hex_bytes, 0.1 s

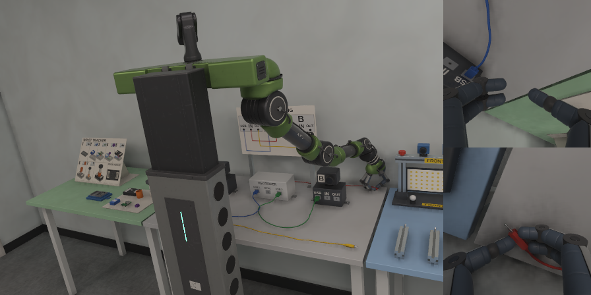R 620 827 1653, -4 100 0, -100 -4 -5, 10, tips 0 -11 127, 12 9 130, -12 21 129. L -272 731 1793, -3 93 37, -97 7 -24, 29, tips 0 24 130, 12 -22 131, -12 -22 130. Base. Camera 1576, -4 29 95, 99 15 0

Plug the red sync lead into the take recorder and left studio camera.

7FB7FF7BB800800800FFF800800800800800800800800800800800800800800800C51800800800800800800800800800800800800
